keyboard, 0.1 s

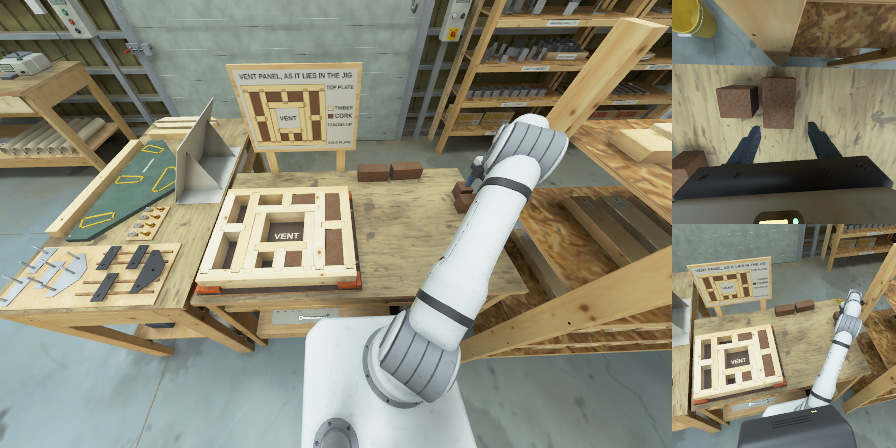R 533 603 634, 0 100 0, 15 0 -99, 67. Base. Head -2 52. Camera 718, 0 79 62, 100 0 0

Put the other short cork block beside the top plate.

> d4 f6 w1 e1
